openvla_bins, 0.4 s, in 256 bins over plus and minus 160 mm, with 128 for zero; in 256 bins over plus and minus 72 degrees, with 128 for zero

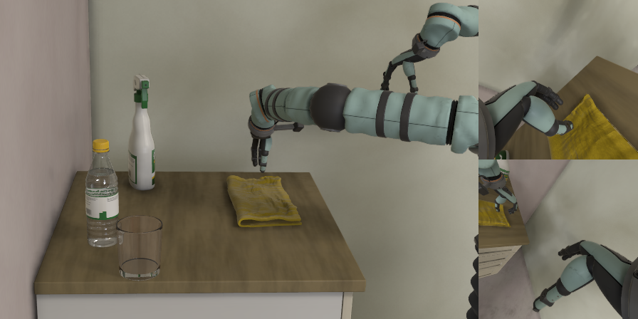R 382 -161 1800, -3 95 30, -59 -26 77, 81, tips 13 -10 103, 18 89 104, 3 90 105. L 53 13 1848, -3 95 31, 17 31 -93, 34, tips 12 -16 104, 18 -63 105, 3 -63 105. Camera 627, 3 -95 -30

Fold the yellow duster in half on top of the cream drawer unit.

128 128 128 128 128 128 255 128 128 128 128 128 128 128 128 128 142 153 143 129 129 128 115 128 128 128 128 128 128 128 128 128
